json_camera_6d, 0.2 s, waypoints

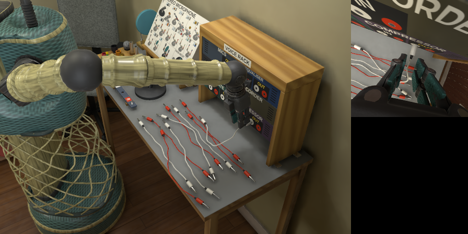R 243 8 1300, 24 64 73, 55 53 -65, 24. Camera 1827, -3 -76 -65
{"arm": {"position": [0.243, 0.008, 1.300], "rotation": [0.800, -0.555, 0.228, 0.551, 0.529, -0.645], "gripper": 0.024}}

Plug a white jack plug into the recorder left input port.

{"arm": {"position": [0.209, -0.011, 1.277], "rotation": [0.713, -0.611, 0.344, 0.675, 0.462, -0.575], "gripper": 0.028}}
